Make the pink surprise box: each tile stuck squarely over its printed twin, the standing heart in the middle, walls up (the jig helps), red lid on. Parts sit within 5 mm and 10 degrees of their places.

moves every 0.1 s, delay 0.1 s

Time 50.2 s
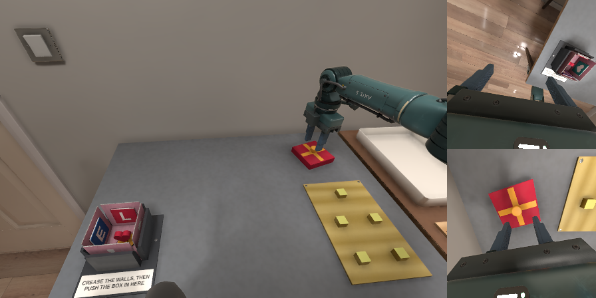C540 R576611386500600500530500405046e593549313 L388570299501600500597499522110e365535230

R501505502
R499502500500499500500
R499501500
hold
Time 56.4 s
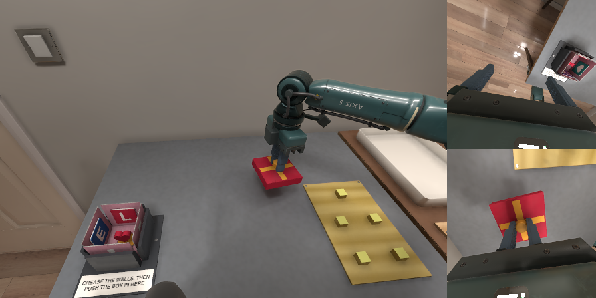C540 R531600350497600494523495403022e594546313 L388570299501600500597499522110e365535230

R448490478498503501500e468497517
R448490478498503502500
R448490478499502502500
R448490478499502501500
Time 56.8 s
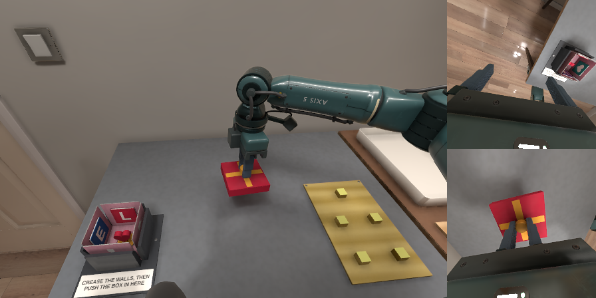C540 R507595340495600492519493402022e579544320 L388569299501600500597499522110e365535230

R448491478499503501500
R447491479499503501500
R448490479498503501500
R448490478498503502500
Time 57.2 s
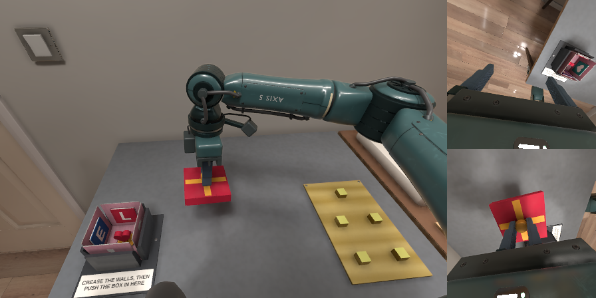C540 R484591331494599491515492402022e559543325 L388569299501600500597499522110e365535230

R448490478499503502500
R448490478
R448491478499502501500
R449494479499503502500
